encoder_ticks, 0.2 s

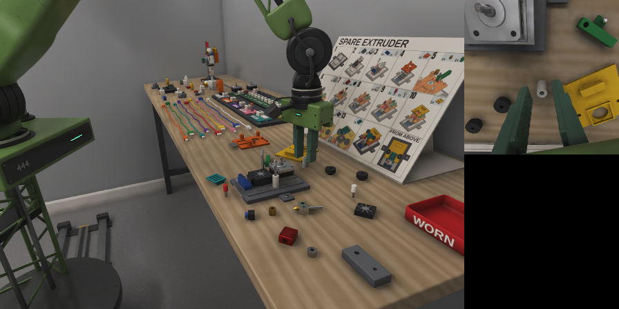R joints -2 45 103 0 32 -44, 862 32 19, 0 0 -100, -72 69 0, 27. Torso joints 597. Base. Camera 846 -644 317, -21 90 -38, 98 20 -7
2021,2564,3222,2045,2408,1552,27,597,0,0,2048

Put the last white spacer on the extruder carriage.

2021,2567,3223,2046,2403,1552,27,597,0,0,2048
